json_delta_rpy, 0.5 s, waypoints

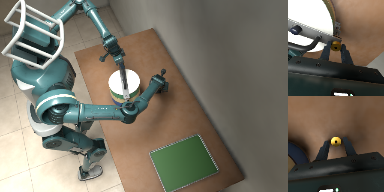R 605 -73 28, 17 30 -94, 87 -50 0, 42. L 432 89 176, 21 -1 -98, 6 100 0, 29. Base. Camera 184 -908 1435, 19 50 -85, 93 -38 -1

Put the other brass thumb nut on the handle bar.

{"right": {"position": {"x": -0.6, "y": -0.4, "z": -11.3}, "rotation": {"roll": 0.0, "pitch": -0.1, "yaw": 0.0}, "grip": 0.02}, "left": {"position": {"x": -0.4, "y": -0.1, "z": -2.4}, "rotation": {"roll": 0.0, "pitch": 0.2, "yaw": 0.0}, "grip": 0.00}}
